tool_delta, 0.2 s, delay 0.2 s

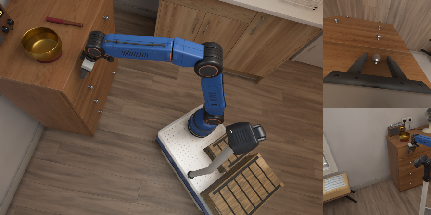R -283 966 602, -38 92 8, -19 0 -98, 74. Camera 1798, 13 91 38, 99 -14 0

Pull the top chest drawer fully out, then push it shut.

R519500480500501500510
